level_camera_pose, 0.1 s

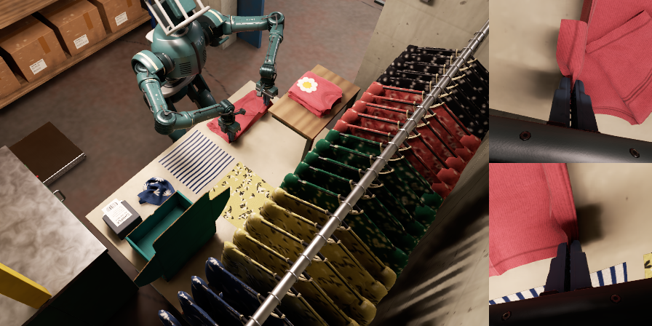R -26 1463 1084, 10 99 -9, 74 -14 -66, 3. L 154 1414 1282, 6 100 -4, -75 7 66, 4. Base. Camera 1501, 2 84 54, 100 -3 0
R493866521510599491574486434003 L539853570506600496425507566004 B500500500

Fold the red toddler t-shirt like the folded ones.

R492866522517597485573477435000 L535854574512599490426515565000
